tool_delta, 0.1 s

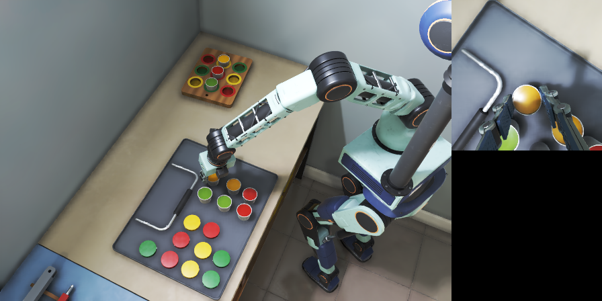R -41 1242 760, -10 97 24, 91 -1 42, 46. Base. Camera 2072, 0 82 57, 100 0 0

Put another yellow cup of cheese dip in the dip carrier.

R500500500500500500498
